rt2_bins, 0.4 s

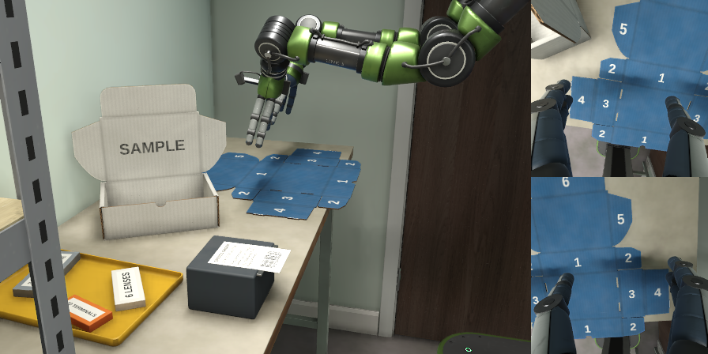R 731 -119 941, 29 0 -96, 0 -100 0, 126, tips 0 -75 146, 12 74 147, -12 74 147. L 712 127 952, 20 3 -98, 8 -100 -1, 126, tips 0 75 145, 12 -74 147, -12 -74 147. Base. Camera 371 1319 1279, 25 -91 -33, -96 -27 0

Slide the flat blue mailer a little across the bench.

0 128 128 99 128 128 128 0 128 128 128 128 128 128 128 128 128 128 128 99 128 128 128 0 128 128 128 128 128 128 128 128 128 128 128 128
